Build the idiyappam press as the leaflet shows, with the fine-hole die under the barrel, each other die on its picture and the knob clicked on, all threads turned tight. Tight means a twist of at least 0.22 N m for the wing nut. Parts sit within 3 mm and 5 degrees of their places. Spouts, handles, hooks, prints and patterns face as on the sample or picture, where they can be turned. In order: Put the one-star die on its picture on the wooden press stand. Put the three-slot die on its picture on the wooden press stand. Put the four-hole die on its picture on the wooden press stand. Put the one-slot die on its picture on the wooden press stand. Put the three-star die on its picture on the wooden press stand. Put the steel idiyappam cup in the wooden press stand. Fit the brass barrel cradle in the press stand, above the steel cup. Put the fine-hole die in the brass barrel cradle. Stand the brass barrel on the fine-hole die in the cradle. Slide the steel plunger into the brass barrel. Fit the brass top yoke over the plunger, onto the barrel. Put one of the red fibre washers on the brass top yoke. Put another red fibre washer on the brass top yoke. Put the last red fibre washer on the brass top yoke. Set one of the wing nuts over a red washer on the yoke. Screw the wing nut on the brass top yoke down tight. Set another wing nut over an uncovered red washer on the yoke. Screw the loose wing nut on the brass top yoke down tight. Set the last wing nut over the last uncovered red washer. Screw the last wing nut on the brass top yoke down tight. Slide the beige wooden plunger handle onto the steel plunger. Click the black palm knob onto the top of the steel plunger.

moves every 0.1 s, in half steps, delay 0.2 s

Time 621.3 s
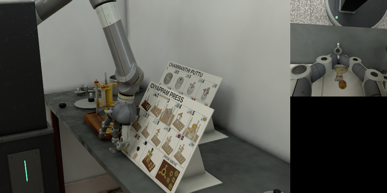C516 R471644601481598500455491589000t500487675i530597675m500509678r470603673e443490630

R501424584499510502500
R499424595499510502500
R500422597500512500500
R501422599502512501500e439460548
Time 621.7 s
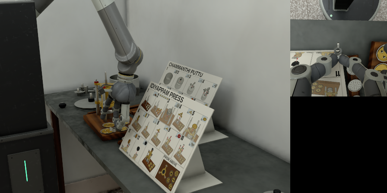C516 R471627618481598501462492592000t500487675i530595676m500509678r470603673e431479640

R501424599500512503500
R501426599500512503500
R501426599502512501500
R501428599500512500500
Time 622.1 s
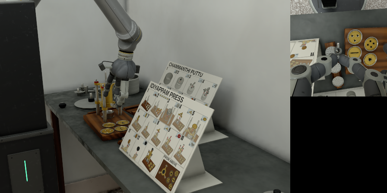C516 R471610640481598503470492595000t500487675i530594676m500509678r470603673e417470649

R500434604500512500500
R502440611502512501500
R502454613500512503500
R501470618502514501500
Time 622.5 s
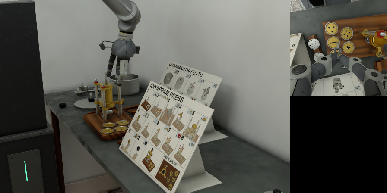C516 R472593666482598505481492598000t500487675i530594676m500509678r470603673e407465654

R501486623502514501500
R500496622500514500500
R500506609500512500500
R500514588503510500500
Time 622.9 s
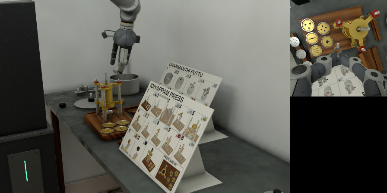C516 R471591693482598506491493599000t500487675i530594676m500509678r470603673e405468663

R499524554503506500500
R501530524
R502522507501502498500
hold
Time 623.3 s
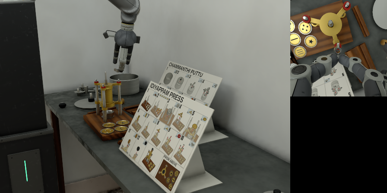C516 R472596703482598507495492600000t500487675i530594676m500509678r470603673e407472670

hold
hold
hold
hold
